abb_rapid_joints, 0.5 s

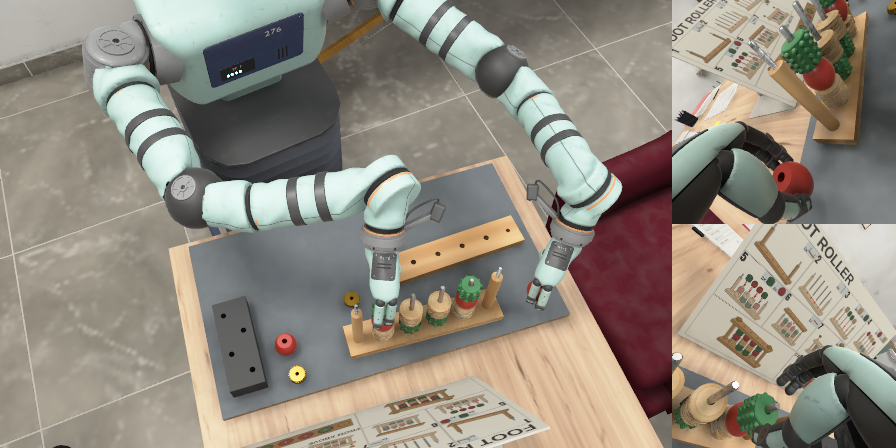R joints 99 19 -58 66 90 -133 136, 642 -3 152, -3 -3 -100, 85 -53 -1, 45, tips 13 11 105, 18 68 105, 3 68 106. L joints 74 45 -32 53 106 -83 -16, 704 257 68, 0 0 -100, -64 77 0, 32, tips 13 -17 104, 18 -62 105, 3 -61 105. Torso joints 153. Camera 990 -202 1077, -47 18 -86, 43 90 -5
T_ROB_R: MoveAbsJ [98.9,19.3,-58.2,66.2,90.3,-132.5,136.0], vmax, fine, tool0;
T_ROB_R: g_MoveTo 45.1;
T_ROB_R: Set_thumb [12.7,10.5,104.6];
T_ROB_R: Set_index [18.0,68.2,105.4];
T_ROB_R: Set_middle [3.1,68.2,105.8];
T_ROB_L: MoveAbsJ [73.9,45.3,-32.0,52.6,105.7,-82.8,-16.0], vmax, fine, tool0;
T_ROB_L: g_MoveTo 31.6;
T_ROB_L: Set_thumb [12.9,-17.4,104.4];
T_ROB_L: Set_index [17.8,-61.7,105.1];
T_ROB_L: Set_middle [2.9,-61.3,105.0];
Set_torso [153.2];

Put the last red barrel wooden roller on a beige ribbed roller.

T_ROB_R: MoveAbsJ [92.9,32.9,-60.0,85.2,98.7,-138.8,149.5], vmax, fine, tool0;
T_ROB_R: g_MoveTo 45.3;
T_ROB_R: Set_thumb [12.5,10.3,104.6];
T_ROB_R: Set_index [18.0,68.9,105.4];
T_ROB_R: Set_middle [3.1,68.3,105.7];
T_ROB_L: MoveAbsJ [82.5,49.4,-34.6,64.5,107.4,-91.2,7.1], vmax, fine, tool0;
T_ROB_L: g_MoveTo 16.7;
T_ROB_L: Set_thumb [14.0,-30.6,101.5];
T_ROB_L: Set_index [17.8,-53.7,103.1];
T_ROB_L: Set_middle [3.3,-56.7,103.4];
